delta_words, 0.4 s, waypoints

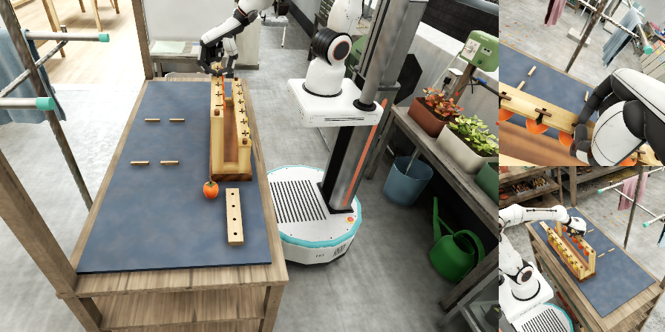R -89 429 994, 2 99 -11, -100 2 3, 0, tips 25 53 154, 27 77 157, 9 64 89, -14 61 79, -31 59 72. Base. Camera 1484, 4 64 76, 100 -6 0

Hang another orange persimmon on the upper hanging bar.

R open 10t500492500i498512499m500497514r500496511l500497508 B500500500
